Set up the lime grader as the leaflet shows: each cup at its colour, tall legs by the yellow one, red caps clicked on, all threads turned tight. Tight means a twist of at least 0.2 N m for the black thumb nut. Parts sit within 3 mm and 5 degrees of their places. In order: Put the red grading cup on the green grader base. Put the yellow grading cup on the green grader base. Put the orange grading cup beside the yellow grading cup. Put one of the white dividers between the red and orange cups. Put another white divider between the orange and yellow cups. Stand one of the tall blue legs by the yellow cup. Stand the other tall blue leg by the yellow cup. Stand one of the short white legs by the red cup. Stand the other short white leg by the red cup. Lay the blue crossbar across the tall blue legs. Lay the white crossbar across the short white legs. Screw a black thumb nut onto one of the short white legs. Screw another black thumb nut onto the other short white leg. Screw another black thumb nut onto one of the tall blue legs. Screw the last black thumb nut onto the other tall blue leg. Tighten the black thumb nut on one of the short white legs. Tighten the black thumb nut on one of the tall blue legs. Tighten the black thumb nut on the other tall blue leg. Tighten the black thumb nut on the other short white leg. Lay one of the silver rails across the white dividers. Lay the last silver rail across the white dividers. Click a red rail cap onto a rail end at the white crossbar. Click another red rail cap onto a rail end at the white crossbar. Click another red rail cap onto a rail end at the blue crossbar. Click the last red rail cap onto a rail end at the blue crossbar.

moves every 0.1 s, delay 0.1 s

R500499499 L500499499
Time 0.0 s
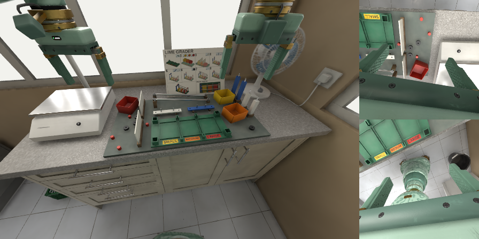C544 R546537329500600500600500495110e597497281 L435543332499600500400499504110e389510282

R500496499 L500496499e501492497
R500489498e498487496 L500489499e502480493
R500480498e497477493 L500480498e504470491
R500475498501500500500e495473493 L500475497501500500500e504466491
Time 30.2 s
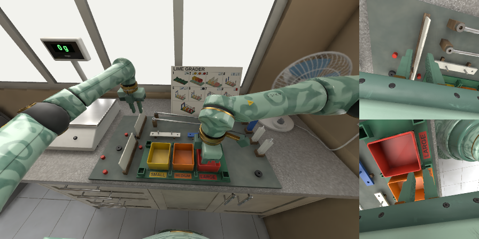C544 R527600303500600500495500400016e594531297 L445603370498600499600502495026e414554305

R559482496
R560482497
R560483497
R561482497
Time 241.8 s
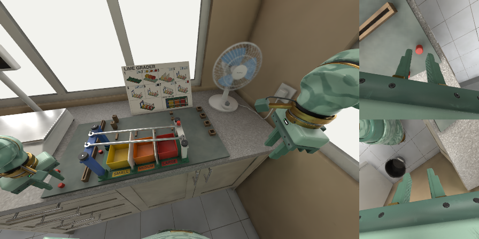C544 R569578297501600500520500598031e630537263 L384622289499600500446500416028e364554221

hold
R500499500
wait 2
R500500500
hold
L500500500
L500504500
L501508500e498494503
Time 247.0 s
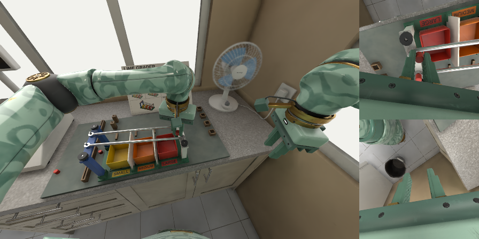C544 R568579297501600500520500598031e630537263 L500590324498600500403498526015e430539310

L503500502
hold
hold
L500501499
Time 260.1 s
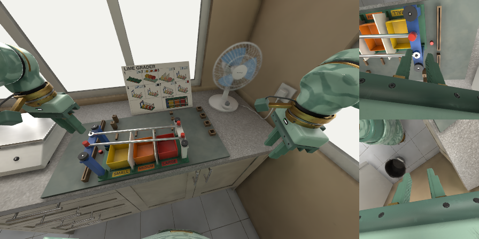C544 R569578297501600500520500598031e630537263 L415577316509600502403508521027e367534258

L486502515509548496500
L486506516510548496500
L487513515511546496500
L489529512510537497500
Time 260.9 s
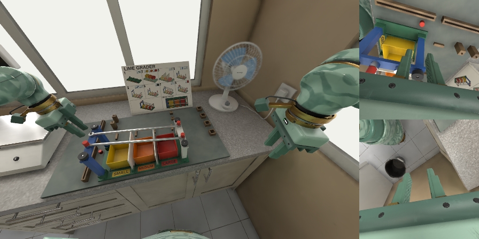C544 R569578297501600500520500598031e630537263 L405596327524597505477500597027e366540257

L501556499
L501541499
L500526499
L501512499
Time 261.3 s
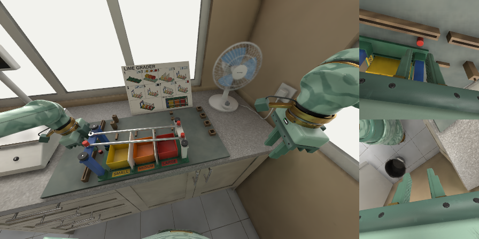C544 R569578297501600500520500598031e630537263 L405619326524597505478500598027e367545259

L501504499
hold
hold
L500503499
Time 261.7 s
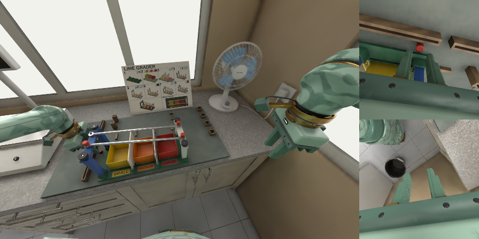C544 R569578297501600500520500598031e630537263 L405622326524597506478500598027e367546259

L500508499
L500512500
L499514500499500499500
L500512499
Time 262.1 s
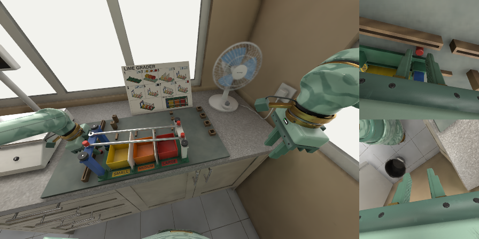C544 R569578297501600500520500598031e630537263 L405626326524597506478500598027e367547260

L500508499
hold
L500501500
hold
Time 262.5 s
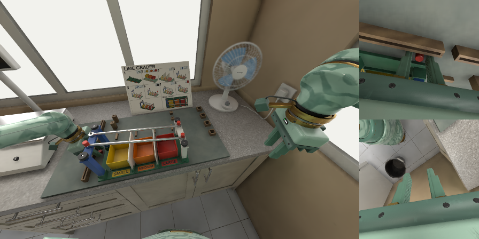C544 R569578297501600500520500598031e630537263 L405629326524597505478501598027e368548261

L500499500500500500473
hold
hold
hold
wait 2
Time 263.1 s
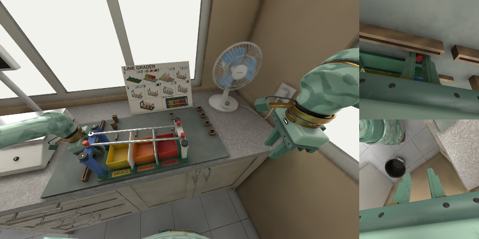C544 R569578297501600500520500598031e630537263 L405629326524597505478501598015e368548261

L500495500
L500487500
L500475499
L500463499500500501500
L500450500
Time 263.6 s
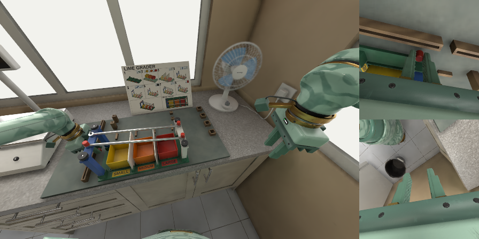C544 R569578297501600500520500598031e630537263 L405623326524597505478500597015e367546260

L500440500
L500436500
L501436499
L503444498499499500500e500486501
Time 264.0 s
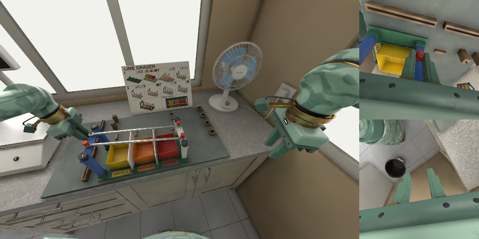C544 R569578297501600500520500598031e630537263 L405600326524597506477500597015e366541256

L508455497499496500500
L519473492500489500500
L529490487500483499500
L527499488500484499500
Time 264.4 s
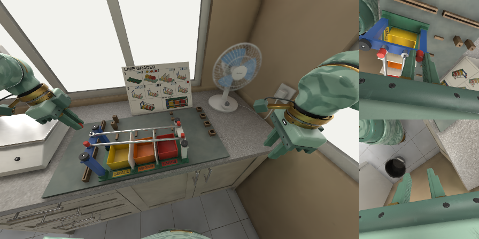C544 R569579298501600500520500598031e630537264 L409582325523597508470500595015e366538256

L519501491500488499500
L510501496
hold
hold
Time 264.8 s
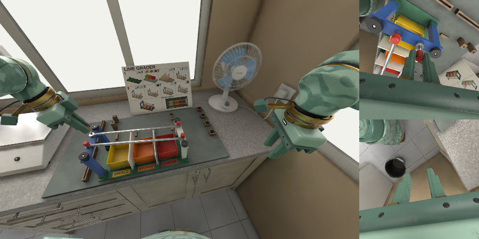C544 R569579298501600500520500598031e630537264 L418582321522597512453500588015e365538255

L500500499
hold
L499501499
L499503500
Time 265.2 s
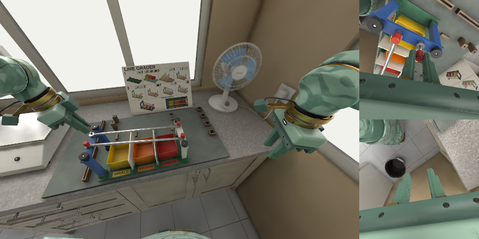C544 R569579298501600500520500598031e630537264 L418582321522597512453500588015e365538256

L499506500
L500508500
L500509499
L500509499
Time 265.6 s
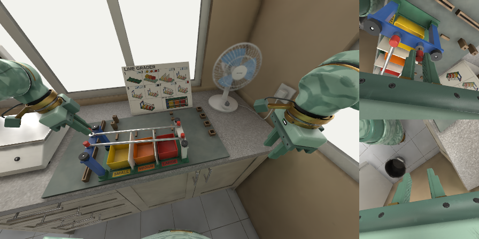C544 R569579298501600500520500598031e630537263 L418584321522597512453500588015e365538255

L500507500
L500505500
L500505500
L501507500
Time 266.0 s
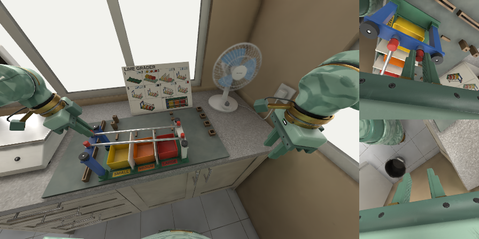C544 R569579298501600500520500598031e630537264 L418587322523597512453500588015e365539255

L500506500499500500500
hold
hold
L500504499
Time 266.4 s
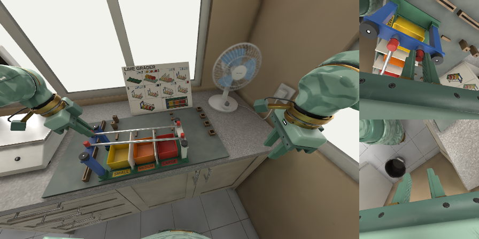C544 R568579298501600500520500598031e630537264 L418587322523597512453500588015e365539255

L500502499
L499500499
L499499499
hold
hold
